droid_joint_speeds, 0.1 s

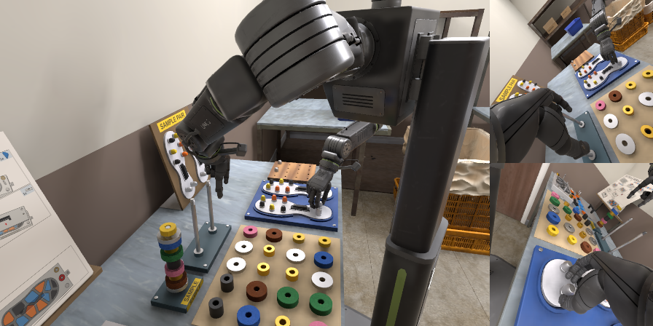R joints 12 42 -82 120 19 -43 -4, 181 -20 42, 1 0 -100, 12 99 0, 27, tips 12 20 104, 20 59 105, 5 60 105, -8 33 54, -18 33 50. L joints 72 113 -106 133 108 -36 -59, 263 341 238, 0 0 -100, -54 84 0, 38, tips 13 -5 104, 12 -73 105, 5 -36 63, -9 -33 55, -18 -33 50. Torso joints 876. Base. Camera -195 779 572, 61 -69 -40, -76 -65 -3

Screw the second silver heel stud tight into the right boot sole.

[1.01, -0.36, -0.77, -0.33, 1.63, -0.11, -1.83, 0.67, 0.000, 0.000, 0.000, 0.000, 0.000, 0.000, 0.000, 0.000, 0.000, 0.001, 0.001, 0.010, 0.000, 0.000, 0.000, 0.00, 0.00, 0.00, 0.00, 0.00, 0.00, 0.00, 0.54, 0.000, 0.000, 0.000, 0.000, 0.000, 0.000, 0.000, 0.000, 0.000, 0.000, 0.000, 0.000, 0.000, 0.000, 0.000, 0.000, 0.000, 0.000, 0.00]
